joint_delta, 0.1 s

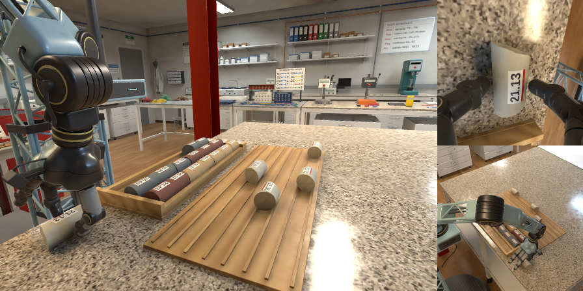R joints 69 60 42 107 -58 60 -170, 472 -376 40, -34 0 -94, -94 1 34, 49, tips 0 -38 175, 30 104 172, 0 35 177, -30 106 172. Torso joints 673. Base. Camera 931 -635 301, -41 87 -27, 91 42 -3

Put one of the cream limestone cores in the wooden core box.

R555468513569453377523501t500500500i500514490m500501501r500514490 B500500500
